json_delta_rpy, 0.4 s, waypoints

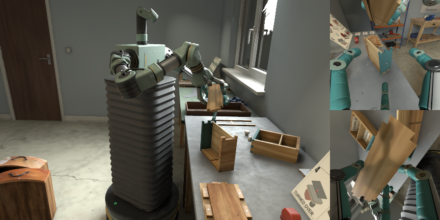R 535 -145 1100, 27 47 -84, -91 -16 -38, 74, tips 0 -59 146, 33 21 147, -31 21 147. L 512 -24 1010, 20 -94 -26, -82 -31 48, 120, tips 0 68 147, 59 -34 147, -59 -34 146. Base. Camera 904 -1118 1365, -51 80 -31, 84 54 1

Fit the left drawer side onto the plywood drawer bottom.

{"right": {"position": {"x": 46.2, "y": -53.6, "z": -40.0}, "rotation": {"roll": -27.3, "pitch": 10.8, "yaw": 21.2}, "grip": 0.42, "thumb": {"thumb_x": 0.0, "thumb_y": 26.6, "thumb_z": -2.3}, "index": {"index_x": -8.2, "index_y": -17.8, "index_z": -4.1}, "middle": {"middle_x": 8.2, "middle_y": -18.8, "middle_z": -4.8}}, "left": {"position": {"x": 0.3, "y": -0.1, "z": 0.3}, "rotation": {"roll": 0.1, "pitch": -0.1, "yaw": -0.1}, "grip": 0.84, "thumb": {"thumb_x": 0.0, "thumb_y": 0.1, "thumb_z": 0.0}, "index": {"index_x": -0.3, "index_y": 0.3, "index_z": 0.1}, "middle": {"middle_x": -0.5, "middle_y": -0.3, "middle_z": 0.0}}, "base": {"forward": 0.1, "left": 0.0, "turn_left": 0.0}}
